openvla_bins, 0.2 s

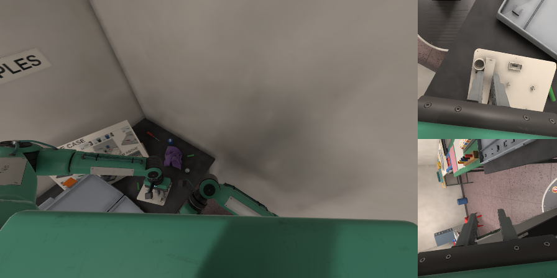R -123 333 507, -60 80 2, 24 15 96, 36. L -242 279 721, -5 78 63, -98 -16 12, 14. Base. Camera 819, 0 -60 -80

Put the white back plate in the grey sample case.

128 128 128 128 128 128 84 114 131 124 128 99 89 0 128 128 128
